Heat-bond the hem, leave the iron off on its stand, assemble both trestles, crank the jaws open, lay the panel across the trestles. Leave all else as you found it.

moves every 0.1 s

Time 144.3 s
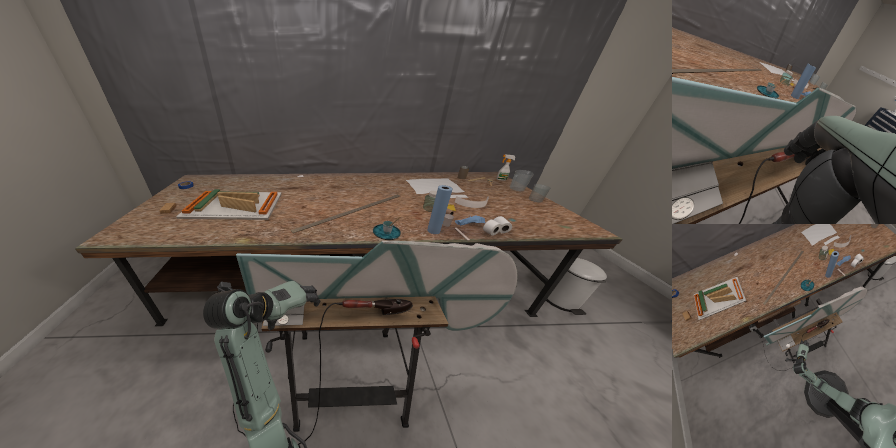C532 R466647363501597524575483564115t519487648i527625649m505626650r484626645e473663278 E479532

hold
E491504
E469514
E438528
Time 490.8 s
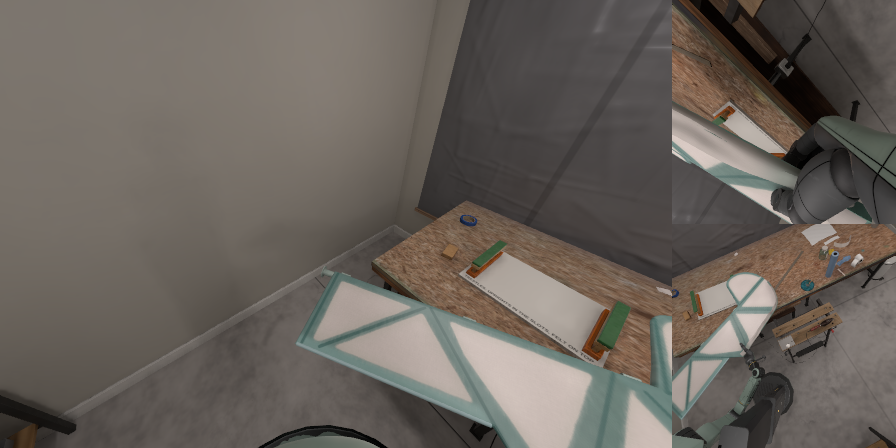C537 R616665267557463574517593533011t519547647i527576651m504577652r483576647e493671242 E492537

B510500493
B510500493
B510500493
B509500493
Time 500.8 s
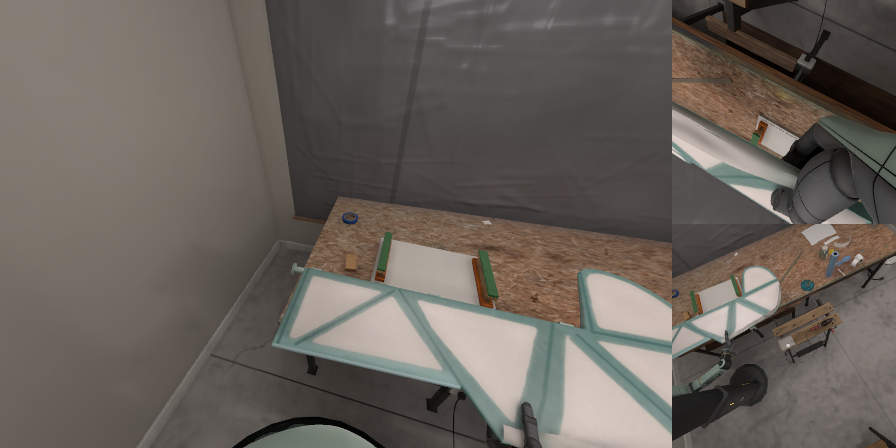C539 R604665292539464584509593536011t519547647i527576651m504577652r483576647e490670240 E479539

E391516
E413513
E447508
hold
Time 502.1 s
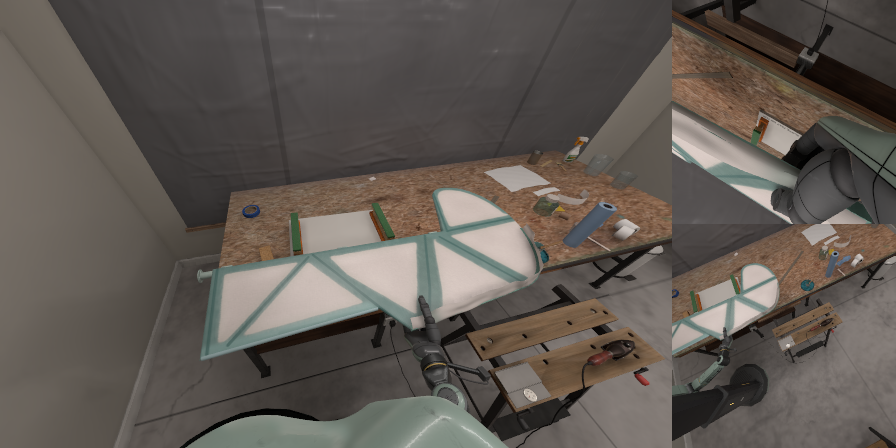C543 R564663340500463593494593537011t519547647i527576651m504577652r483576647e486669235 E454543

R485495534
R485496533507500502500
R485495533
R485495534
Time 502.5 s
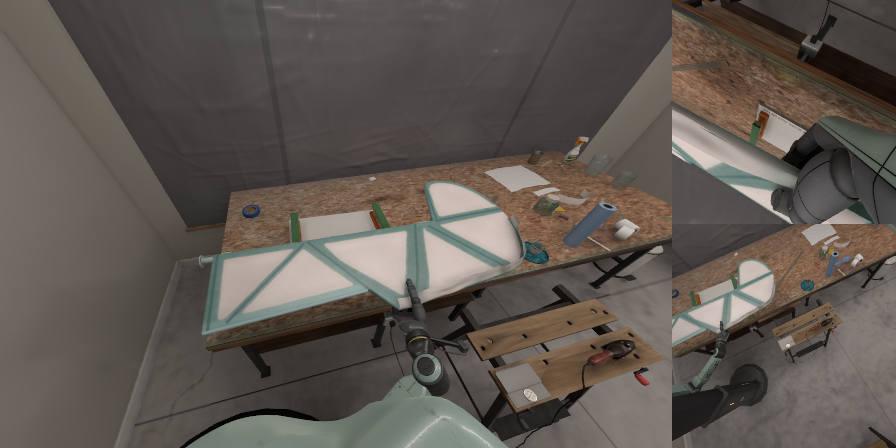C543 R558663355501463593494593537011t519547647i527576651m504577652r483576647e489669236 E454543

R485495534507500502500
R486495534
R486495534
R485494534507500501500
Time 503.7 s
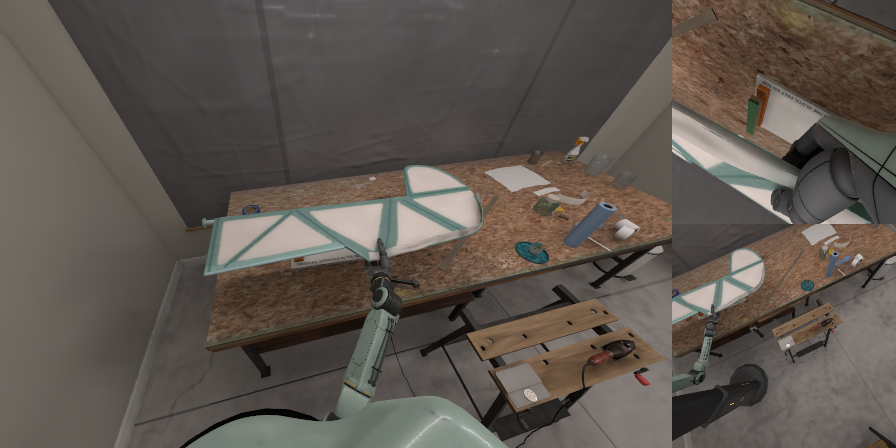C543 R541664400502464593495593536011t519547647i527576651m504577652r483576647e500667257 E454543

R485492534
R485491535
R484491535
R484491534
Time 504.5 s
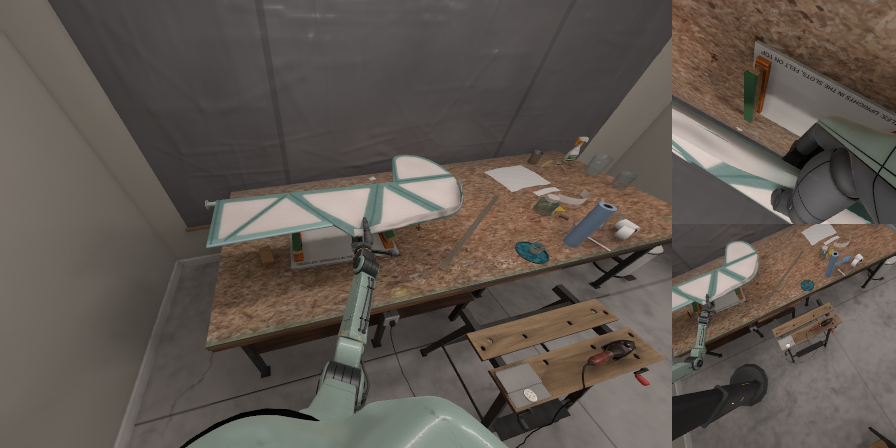C543 R529664431503464593496593536011t519547647i527576651m504577652r483576647e503658281 E454543

R484490534
R484490533
R484489532507501501500
R485488530
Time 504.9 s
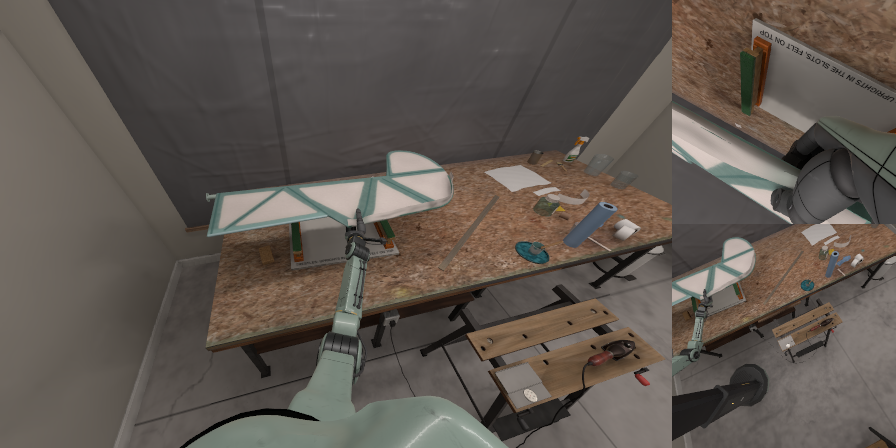C543 R523664446503464593496593536011t519547647i527576651m504577652r483576647e502650295 E454543

R488487522
R491487512
hold
R496486497
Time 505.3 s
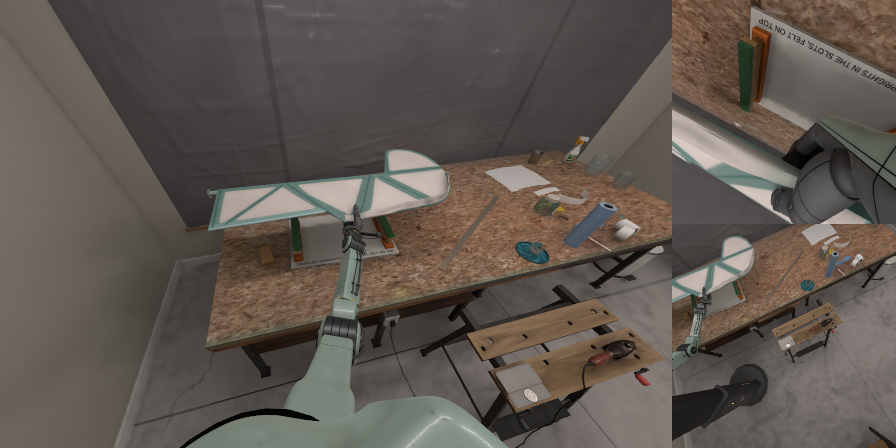C543 R522664451504464593496593536011t519547647i527576651m504577652r483576647e502644303 E454543

hold
hold
hold
R494489496
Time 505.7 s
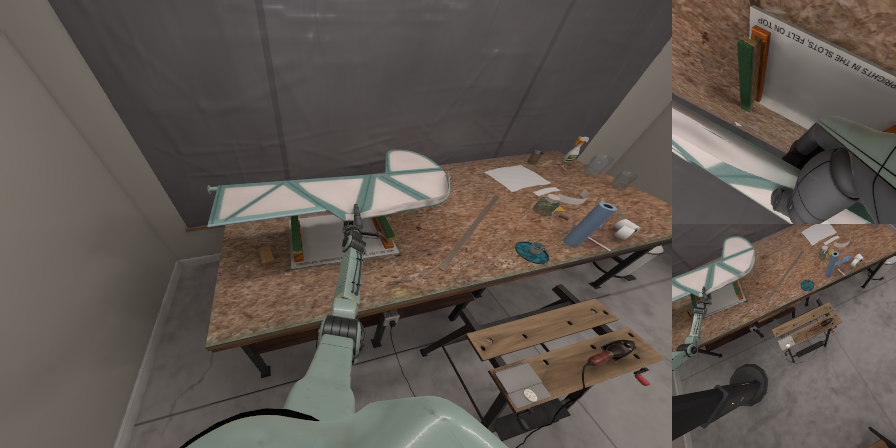C543 R522664452505464593495593536011t519547647i527576651m505577652r483576647e502644303 E454543

R494491496
R494495495e497511496
R495501494e497518495
R495507495e498523495
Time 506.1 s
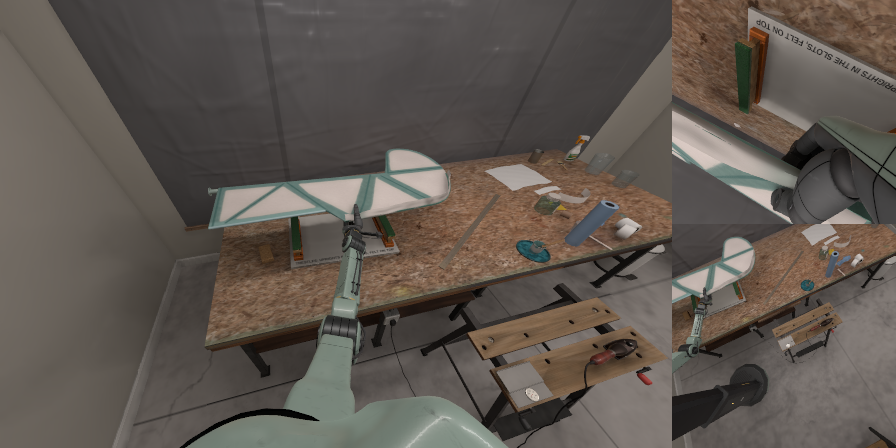C543 R522664452504464593496593536011t519547647i527576651m504577652r483576647e502643303 E454543

R495511496e498524496
R494515496e498525496
R494514495e497525496
R495510495e498525495
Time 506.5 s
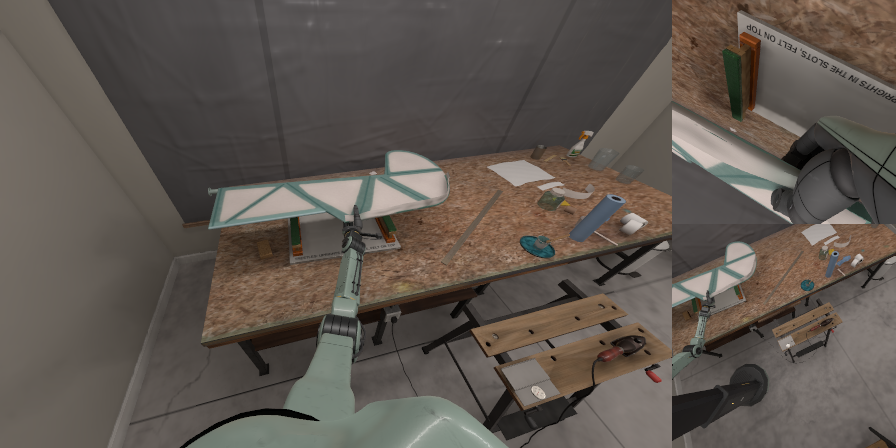C543 R522666452505464593495593536011t519547647i527576651m504577652r483576647e502642303 E454543

R495509495e498525495
R495510494e497526495
R494510494e497526494
R494508494e497526494
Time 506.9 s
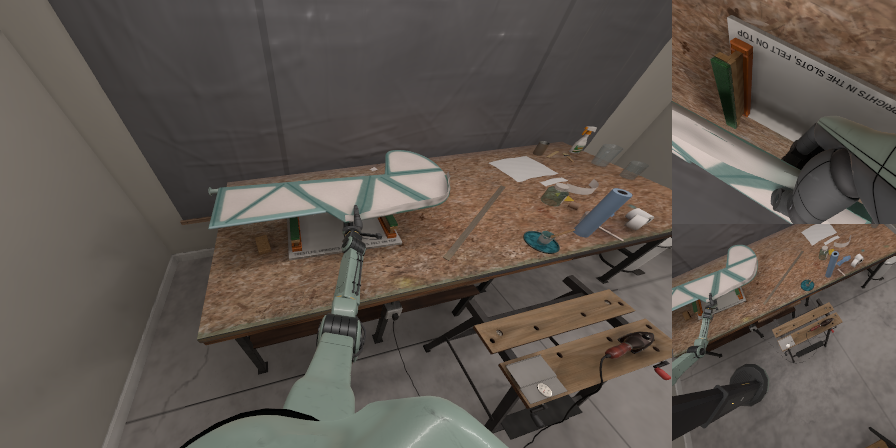C543 R522666452505464593495593536011t519547647i527576651m504577652r483576647e502642304 E454543

R495508494e497525494
R495507494e497525494
R495508494e497525494
R495508495e497525495
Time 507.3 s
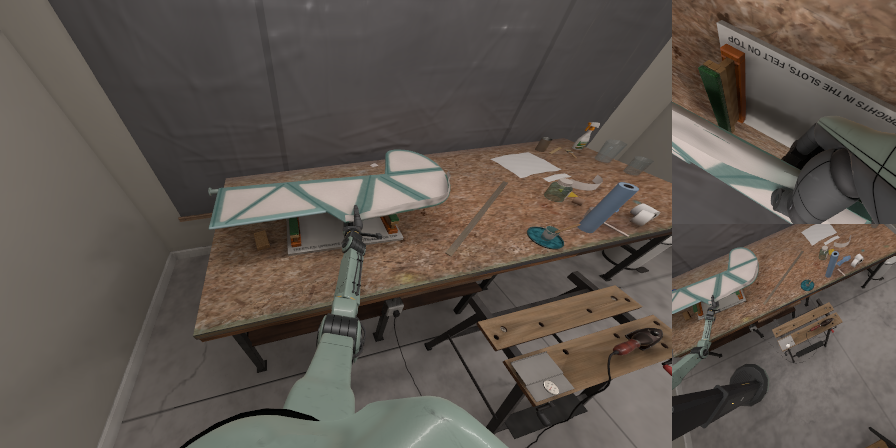C543 R522666452505464593495593536011t519547647i527576651m504577652r483576647e502642304 E454543

R494508495e497525495
R494508495e497525494
R494507495e497525494
R495508494e497526494
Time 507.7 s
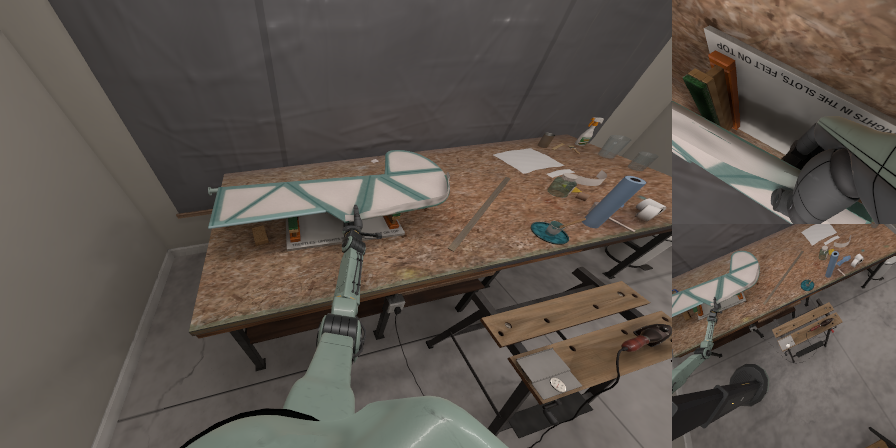C543 R522665452504464593495593536011t519547647i527576651m504577652r483576647e502642304 E454543

R495509494508499499500e497526494
R495507495e497526494
R495501495e497525494
R495494495e497517493
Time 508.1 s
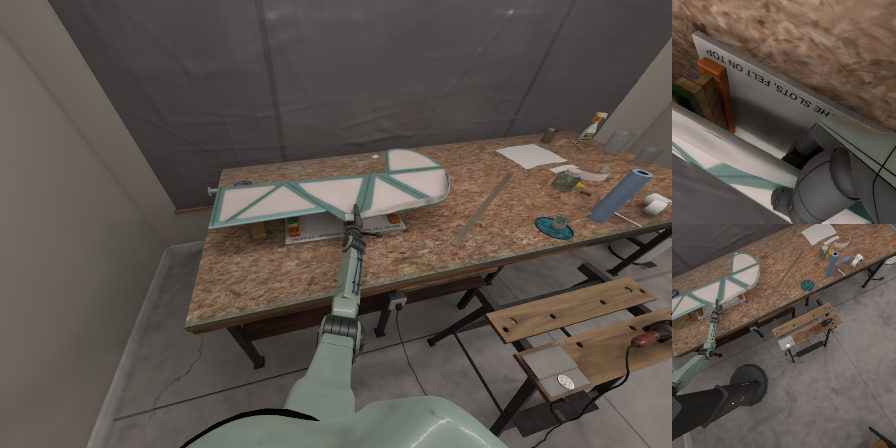C543 R522664452504464593495593536011t519547647i527576651m504577652r483576647e502643303 E454543

hold
hold
hold
hold
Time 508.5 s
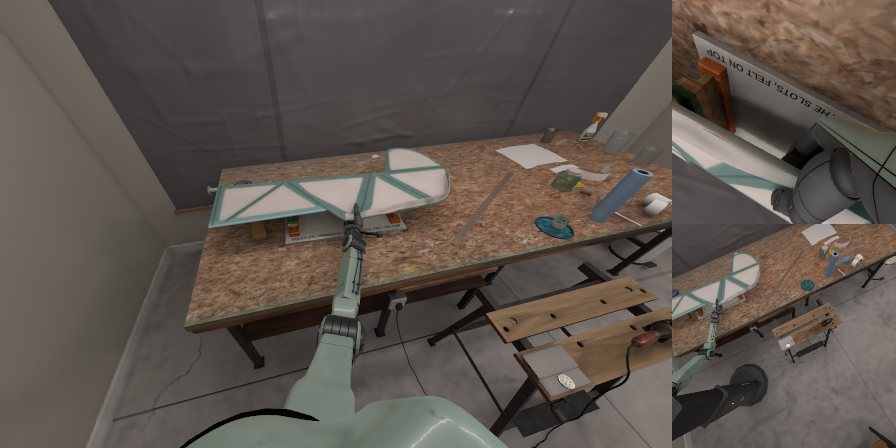C543 R522663452504463593495593537011t519547647i527576651m504577652r483576647e502644304 E454543

R494490495
hold
hold
R494496493507499499500
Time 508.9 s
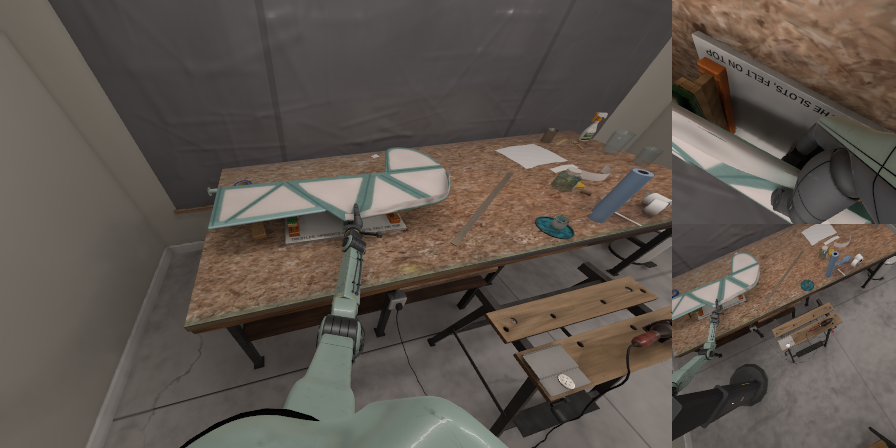C543 R522664452504463593496593537011t519547647i527576651m504577652r483576647e502644303 E454543

R492504492
R492507491506499498500
R493503492
R494498493
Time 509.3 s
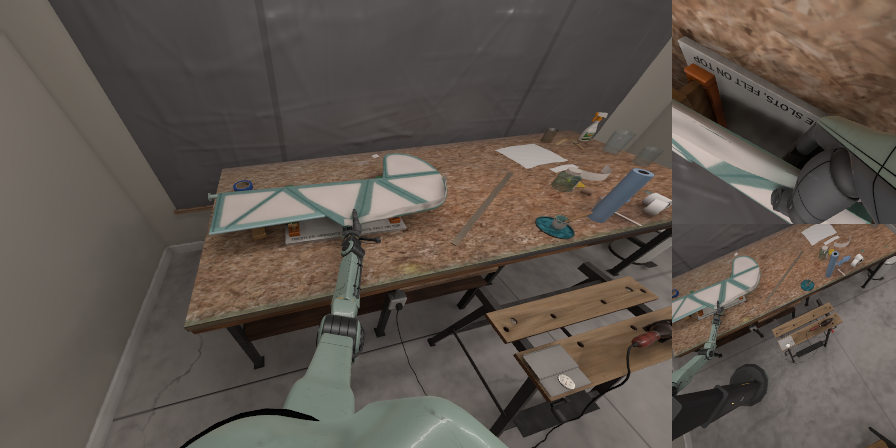C543 R521671451503464593496593536011t519547647i527576651m504577652r483576647e502644303 E454543

R494495492507500499500
R495493492
R495492492
hold
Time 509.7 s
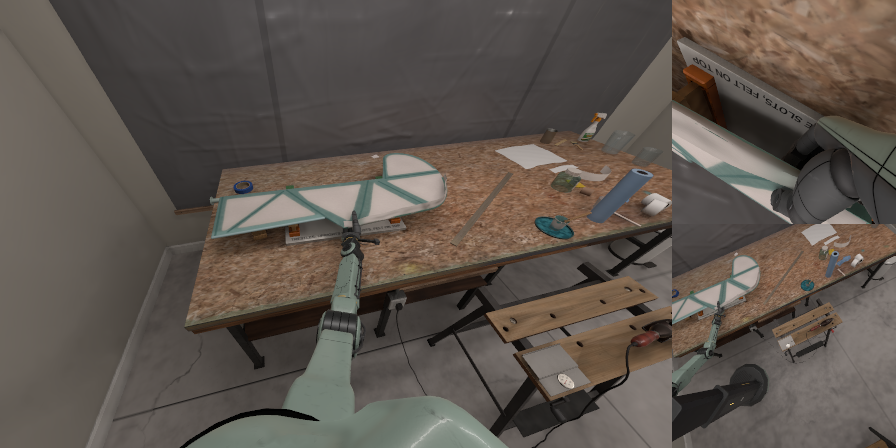C543 R521673452502463593498593537010t519546647i527576651m504577652r483576647e502642306 E454543

hold
hold
R495494491498500499500t503524490i499478492m501486494r501494498
Rt501503498i500496497m501500498r501505499
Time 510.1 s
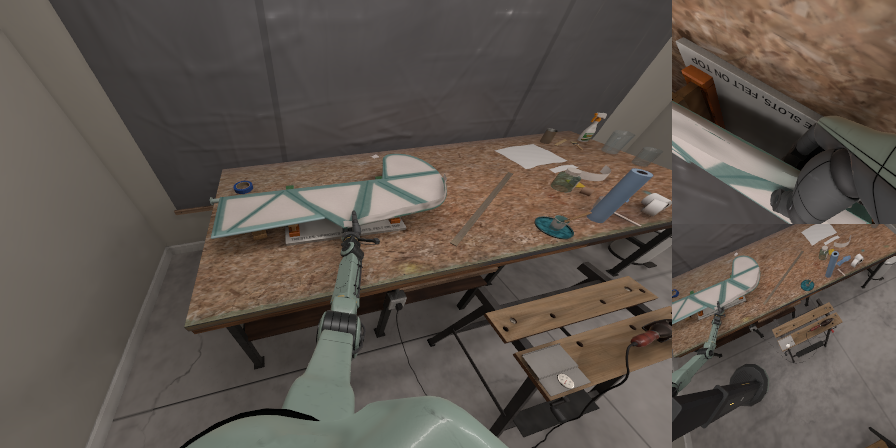C543 R520673452502465594498594535011t519546647i527575651m505576652r483576647e502642306 E454543

R496494491500500499500t500478502i500516500m501517500r500518499
R495495492t500470502i500521499m501515499
Rt500471502i500521499m500516499r501512499
Rt500486500i500509499r501508499
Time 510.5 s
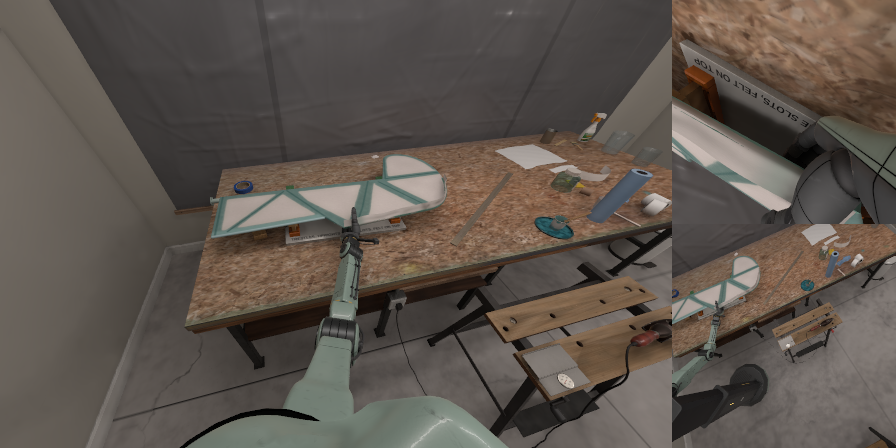C543 R520672450502465594499594535060t520517649i527597650m505594650r484593646e501645304 E454543

R500500500
Rt500500499i500499500r500503500
hold
hold
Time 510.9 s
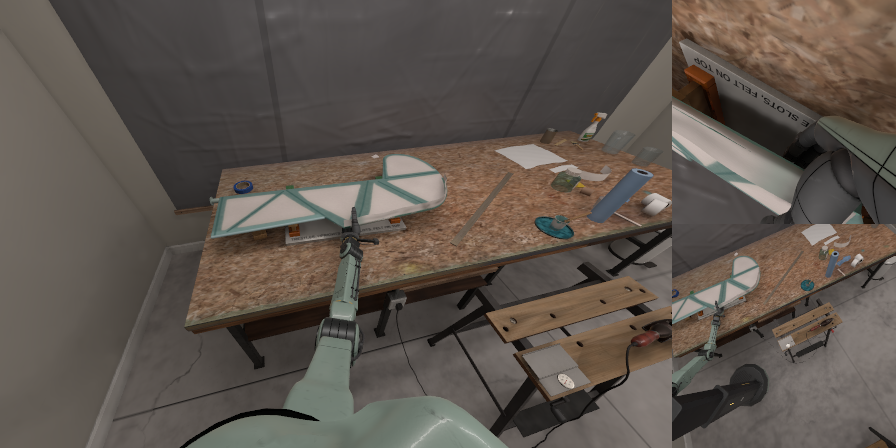C543 R519672450502464593499593536062t520515648i527597650m505597650r484598645e501645303 E454543

R500500496
R502502490
R503503483t500500501
R504501480
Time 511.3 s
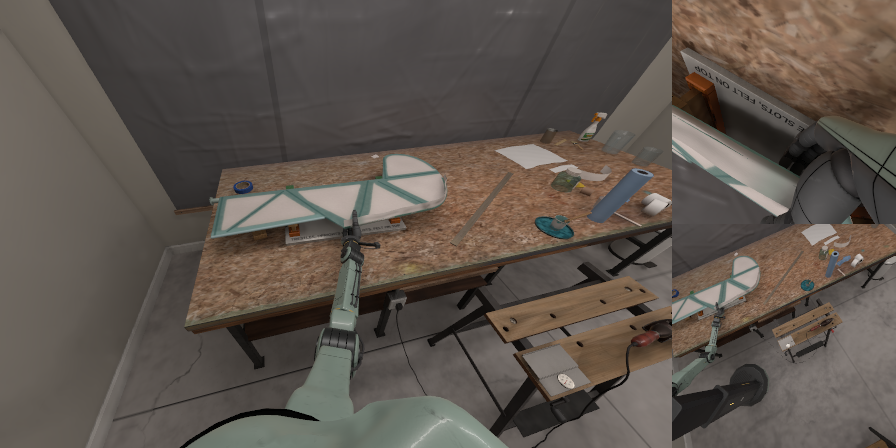C543 R520673445502465594499594535063t519515649i527597650m505597650r484598645e501649298 E454543

R505500475
R506500468
R506500464
R507498463
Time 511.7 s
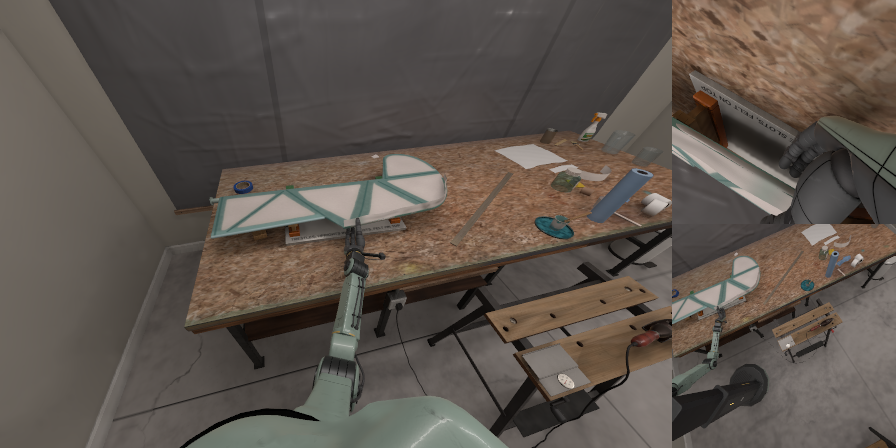C543 R523673431502465594499594535062t520515649i527597650m505597650r484598645e500657285 E454543

R507494463t500498500i500501500m500502500r500502500
R507487463
R507480465t500497500i500503500m500503500r500503500
R506474467t500497500i500503500m500503500r500503500
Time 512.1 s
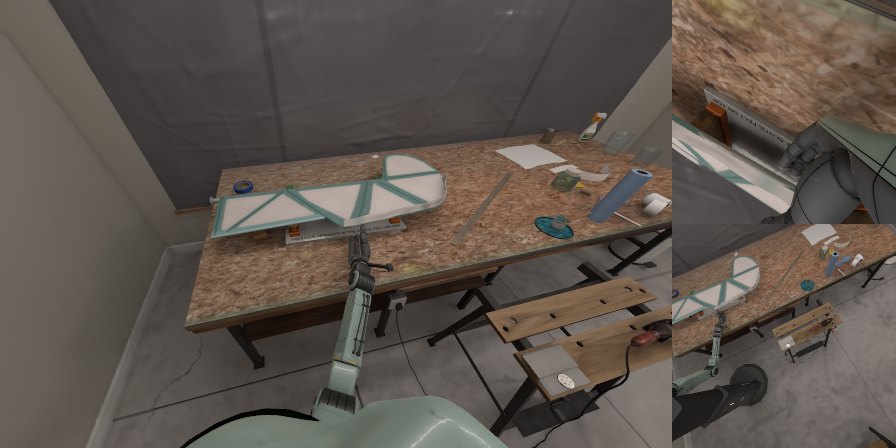C543 R526666415502465594499594535067t519513649i527599650m505599650r484600645e499664269 E454543

R504476474t500497500i500503500m500503500
R503484484
R501491493r500501500
R500496498
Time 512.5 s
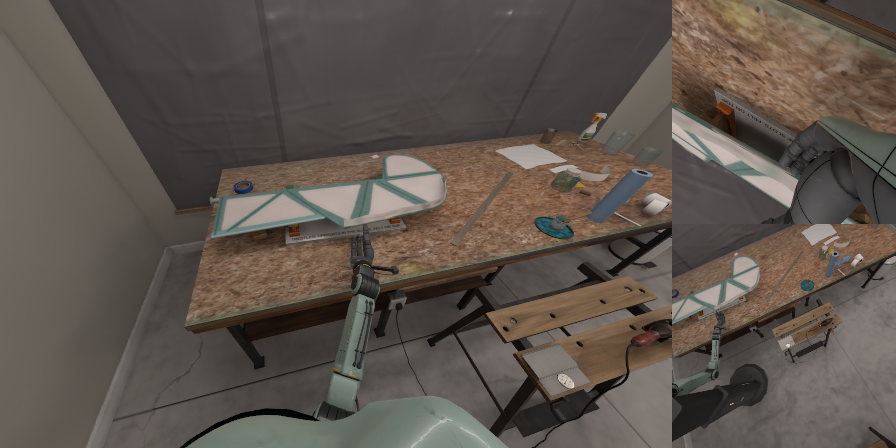C543 R528660408502465594499594535071t519511649i527601650m505602650r484602645e498666263 E454543

hold
hold
hold
hold
R501501501
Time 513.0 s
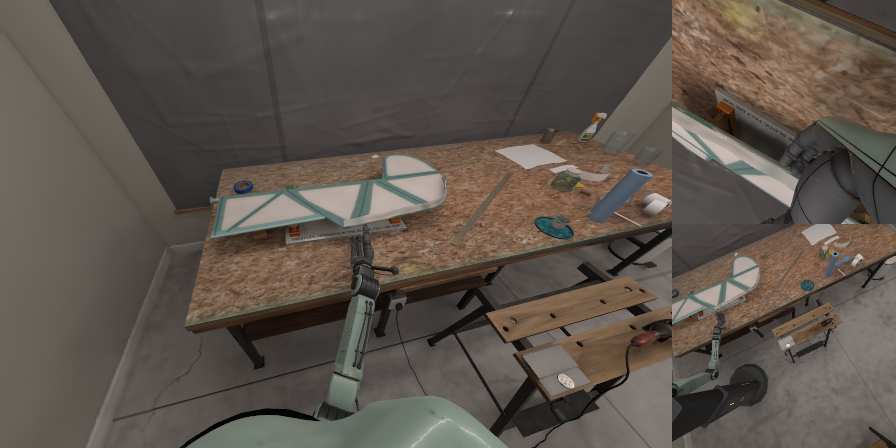C543 R528660408502464593499593536071t519511649i527601650m505602650r484602645e498666263 E454543

R501503501
R501502501
hold
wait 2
R499500500
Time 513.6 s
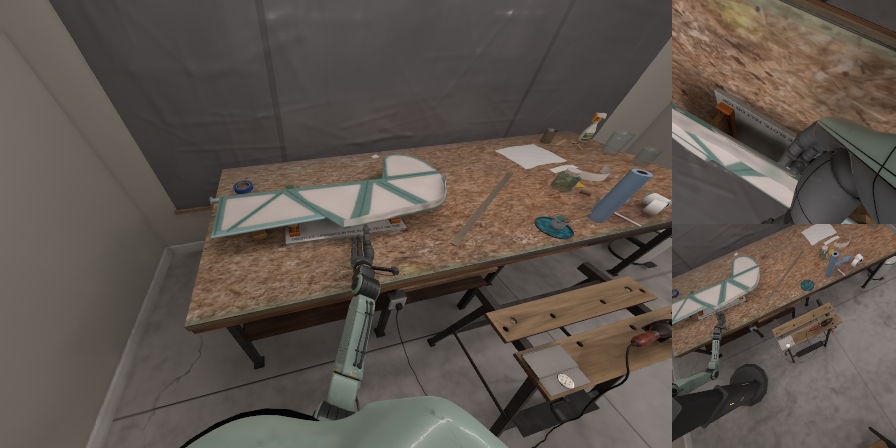C543 R528661409502464593499593536071t519511649i527601650m505602650r484602645e498666263 E454543

B496500502
B491500505
B486500509
B482500512
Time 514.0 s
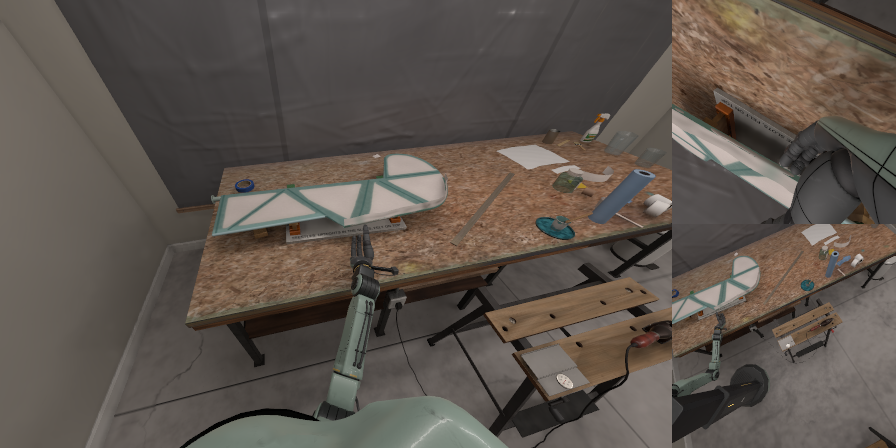C543 R528661409502464593499593536071t519511649i527601650m505602650r484602645e499666263 E454543

B477500515
B473500519
B469499522
R500499499 B464499524
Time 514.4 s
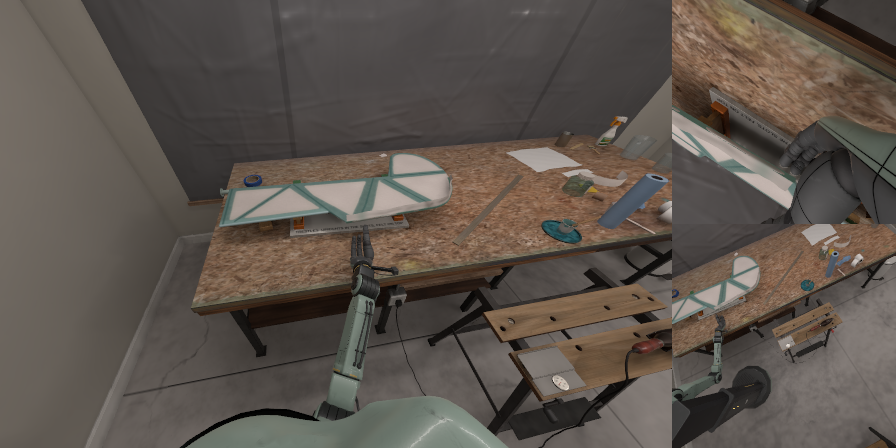C543 R528661409502464593499593536071t519511649i527601650m505602650r484602645e499666263 E454543

B460499525
B456499527
B453499530
B450498533
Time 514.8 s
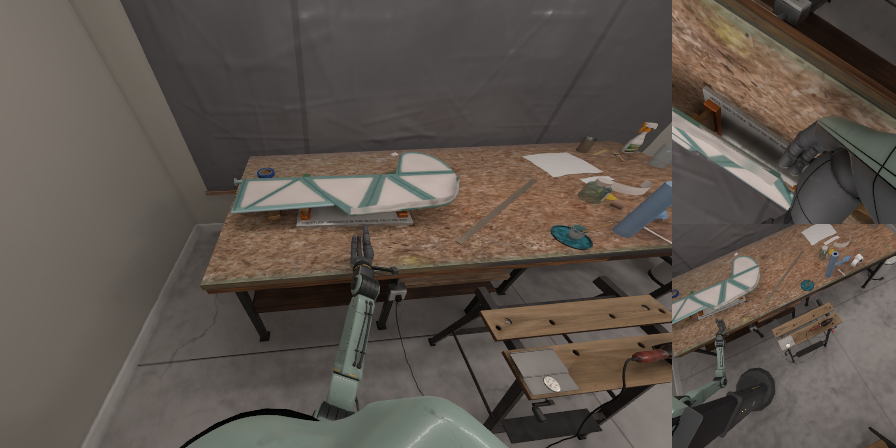C543 R528661409502464593499593536071t519511649i527601650m505602650r484602645e499666263 E454543

B447498536
B444498535
R500500500 B441498536
B439498539
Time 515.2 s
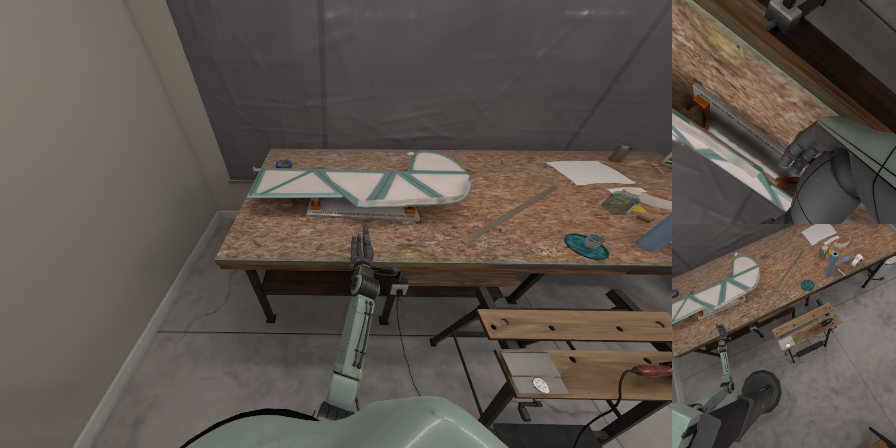C543 R528661409502464593499593536071t519511649i527601650m505602650r484602645e498666263 E454543

B437498540
B436497541
B435497542
B435497541
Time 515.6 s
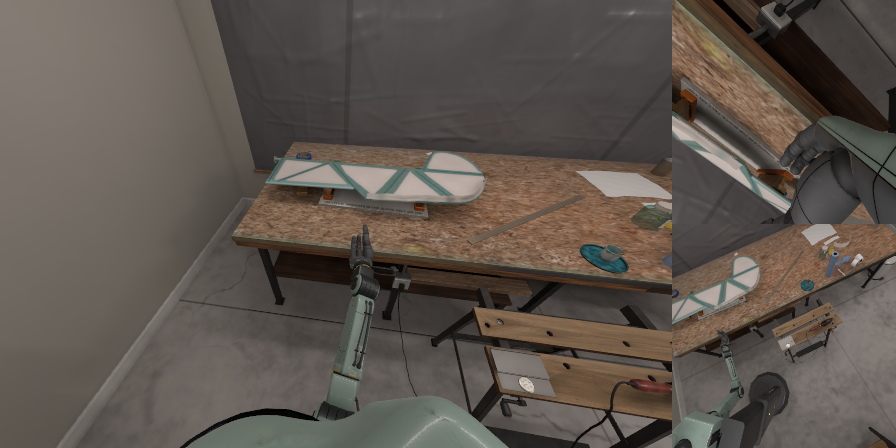C543 R527661409502464593499593536071t519511649i527601650m505602650r484602645e498666263 E454543

B434497541
B434497542
B434497542
B435497541
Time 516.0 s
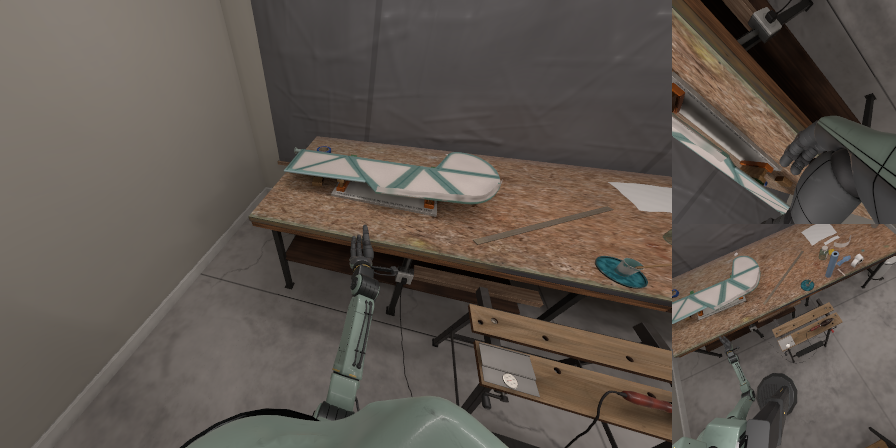C543 R527661409502464593499593536071t519511649i527601650m505602650r484602645e498666263 E454543

B436497540
B437497539
B439498538
B441498537
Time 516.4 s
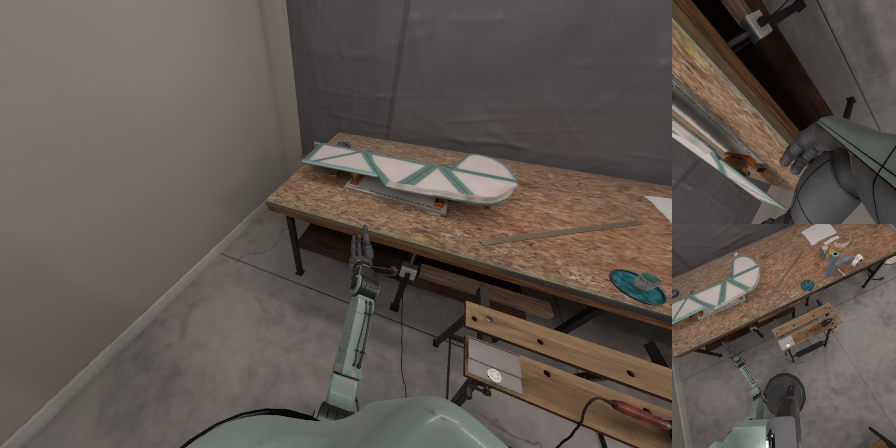C543 R527661409502464593499593536071t519511649i527601650m505602650r484602645e498666263 E454543

B443498537
B446498535
B448498533
B452498531
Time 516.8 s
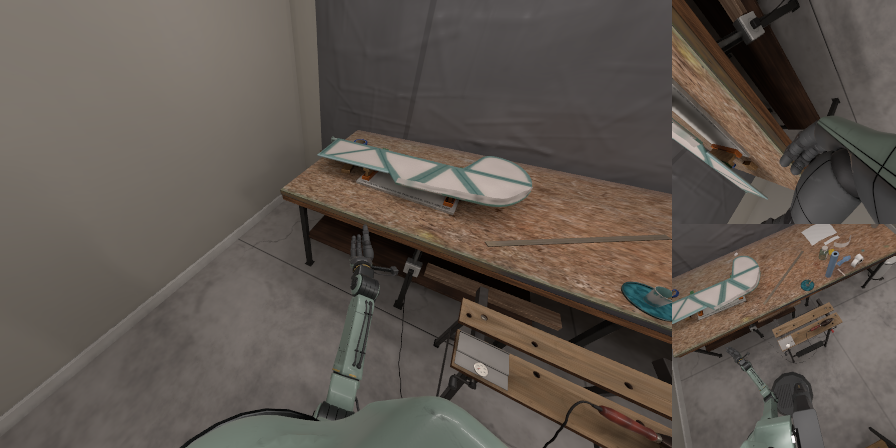C543 R527661409502464593499593536071t519511649i527601650m505602650r484602645e498666263 E454543

B455498528
B459498525
B463499523
B467499520
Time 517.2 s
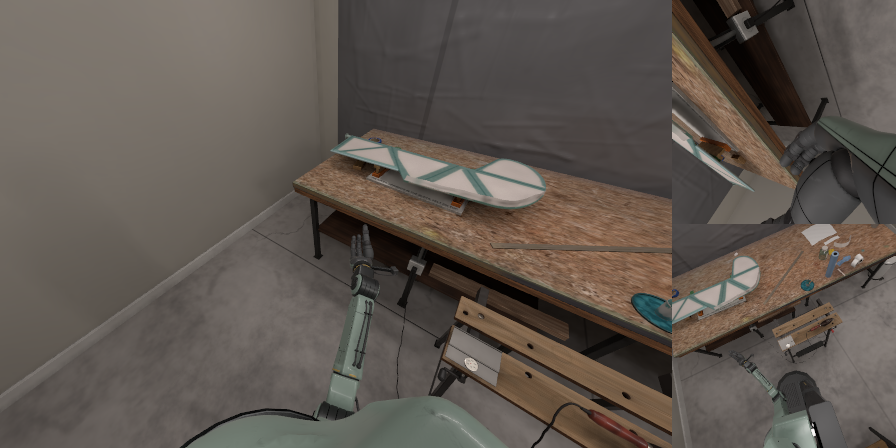C543 R527661409502464593499593536071t519511649i527601650m505602650r484602645e498666263 E454543

B471499518
R501500500 B475499515
B480499511
B485499508
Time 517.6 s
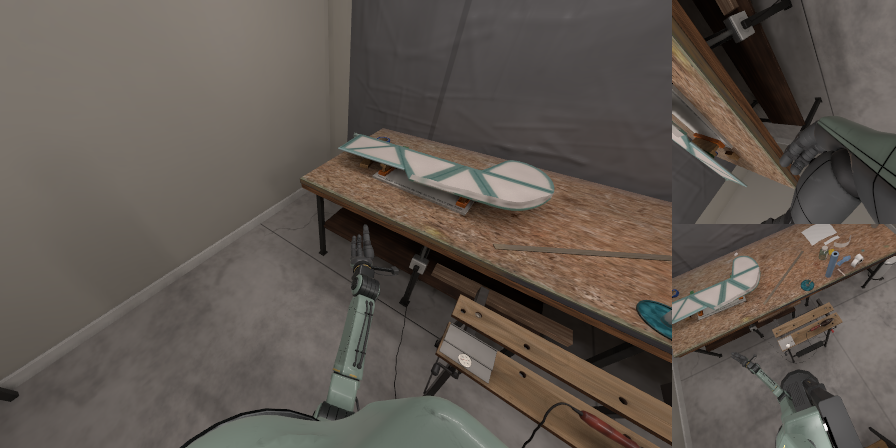C543 R528661409502464593499593536071t519511649i527601650m505602650r484602645e498666263 E454543

B490499505
B495499503
B495499501
B486499495
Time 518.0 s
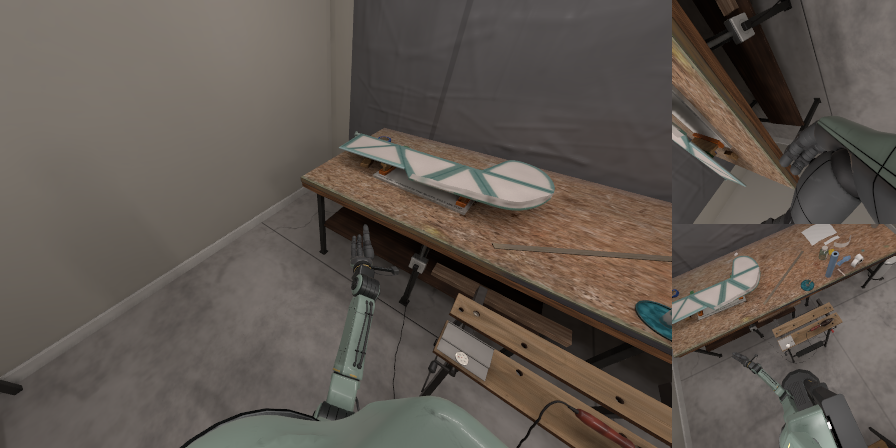C543 R528661409502464593499593536071t519511649i527601650m505602650r484602645e499666263 E454543

B475500487
B470500479
B474500480
B486500486
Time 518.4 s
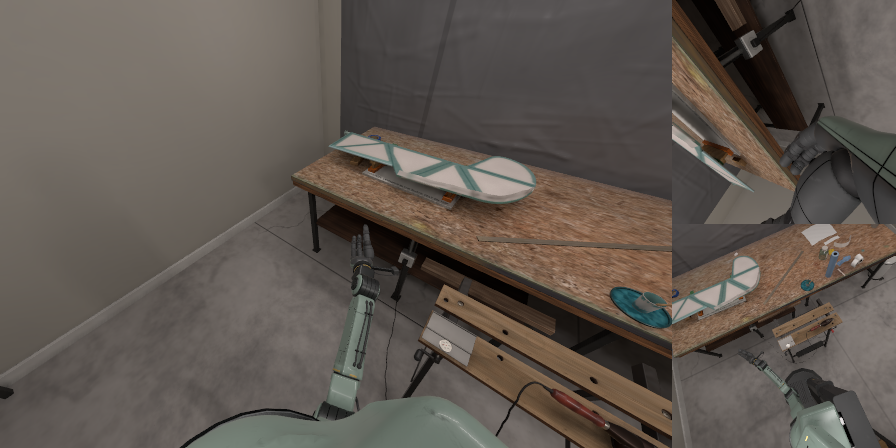C543 R527660409502464593498593536071t519511649i527601650m505602650r484602645e497666264 E454543

B492500488
B488500487
B477500477
R505497496 B466501463
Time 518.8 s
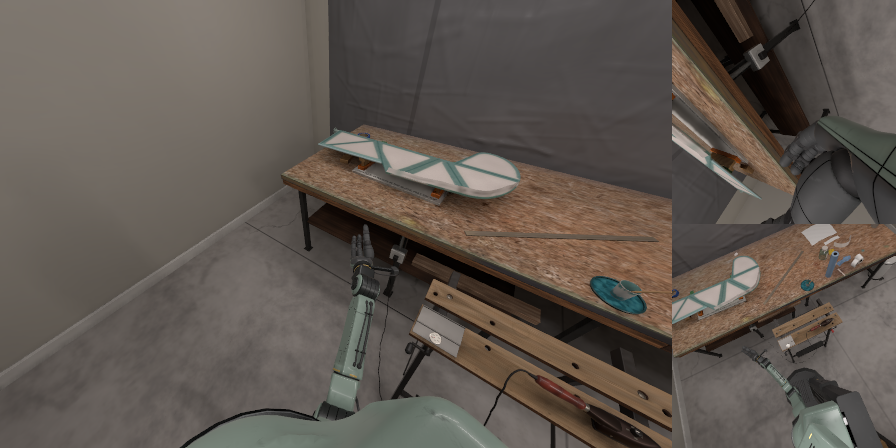C543 R528661408502465594499594535071t519511649i527601650m505602650r484602645e500665262 E454543

B457502451
R502499499 B451503445
B446503440
R501500499 B443504438
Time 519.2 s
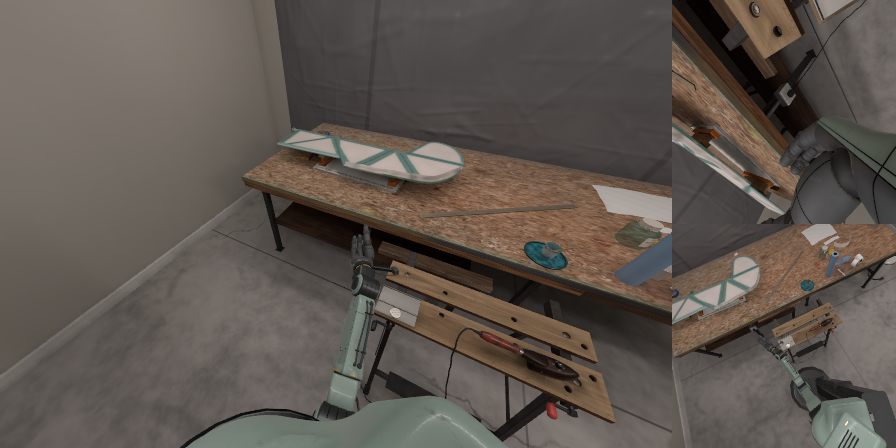C543 R528661409502465593499593536071t519511649i527601650m505602650r484602645e499666263 E454543

R502499498 B442504437
B443504439
B445504442
B449504448
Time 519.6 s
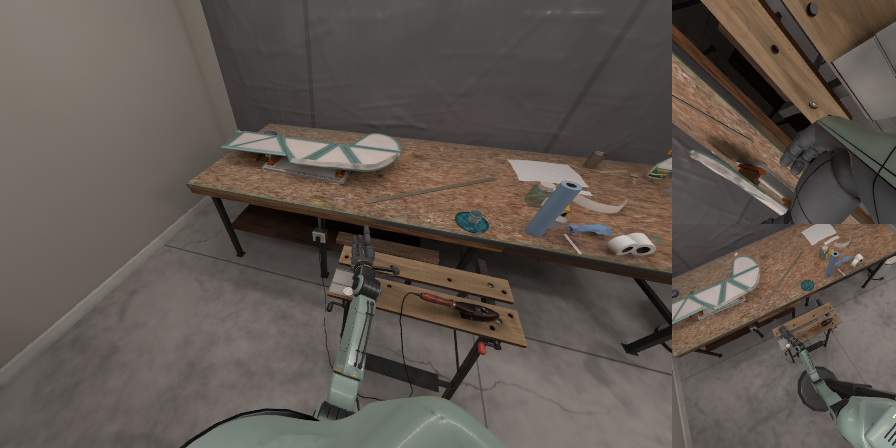C543 R528661409502464593499593536071t519511649i527601650m505602650r484602645e498666263 E454543

R498500500 B456503456
B464503466
B473502475
R497501502 B484502486
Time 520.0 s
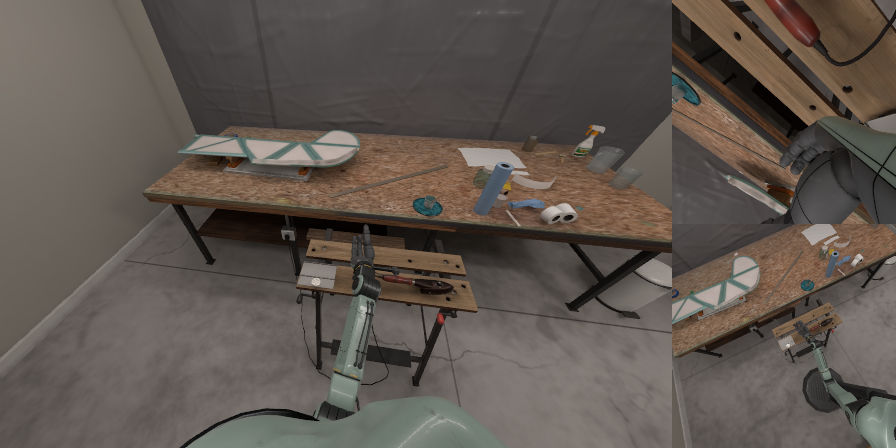C543 R528661409501464593499593536071t519511649i527601650m505602650r484602645e498666264 E454543

R496501502 B495502495
B505502493
B515501482
R500500500 B524501467
